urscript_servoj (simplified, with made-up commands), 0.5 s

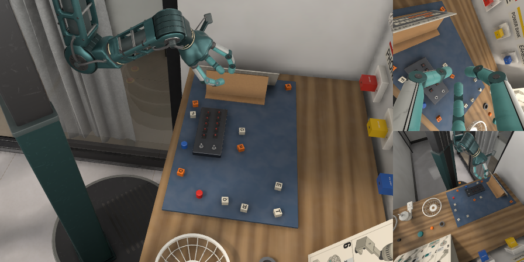R joints 48 -9 134 43 -108 55, 372 -177 232, 57 -35 -74, -21 -94 28, 28, tips 0 -23 152, 19 11 152, -19 11 152. Torso joints 811. Base. Camera -122 -846 932, 34 57 -75, 85 -53 -1
servoj([0.8381, -0.1556, 2.3314, 0.7513, -1.8889, 0.9683])
rq_move(207)
set_thumb([0.000, -0.023, 0.152])
set_index([0.019, 0.011, 0.152])
set_middle([-0.019, 0.011, 0.152])
set_torso([0.811])
set_base([0.000, 0.000, 0.0000])

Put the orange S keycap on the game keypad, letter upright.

servoj([0.5656, 0.0159, 2.1705, 0.6964, -1.9338, 0.9565])
rq_move(206)
set_index([0.019, 0.011, 0.153])
set_middle([-0.019, 0.011, 0.153])
set_base([0.000, 0.000, 0.0003])
